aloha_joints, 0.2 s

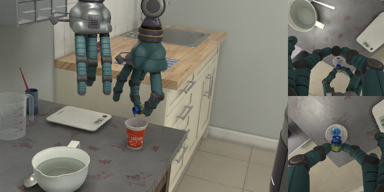R joints 7 42 -7 110 -33 26 53, 625 -297 155, 2 2 -100, 81 -59 0, 26, tips 0 -28 231, 37 124 232, 0 26 235, -37 124 232. L joints -51 79 -55 64 38 66 134, 772 -164 275, 0 4 -100, 60 -80 -3, 24, tips 0 28 231, 37 -125 232, 0 -24 234, -37 -125 232. Torso joints 211. Camera 225 861 641, 31 -89 -34, -93 -35 7
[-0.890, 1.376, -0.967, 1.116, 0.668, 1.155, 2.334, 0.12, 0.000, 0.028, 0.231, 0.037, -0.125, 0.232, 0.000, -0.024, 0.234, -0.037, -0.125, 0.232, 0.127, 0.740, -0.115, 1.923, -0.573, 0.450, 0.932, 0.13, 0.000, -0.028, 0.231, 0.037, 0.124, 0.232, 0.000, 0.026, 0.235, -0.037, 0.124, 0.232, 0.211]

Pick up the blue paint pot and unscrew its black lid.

[-0.890, 1.376, -0.967, 1.115, 0.668, 1.155, 2.334, 0.05, 0.000, 0.017, 0.227, 0.037, -0.125, 0.232, 0.000, -0.007, 0.228, -0.037, -0.125, 0.232, 0.127, 0.740, -0.114, 1.923, -0.573, 0.450, 0.931, 0.05, 0.000, -0.004, 0.221, 0.037, 0.125, 0.232, 0.000, -0.015, 0.216, -0.037, 0.125, 0.232, 0.211]
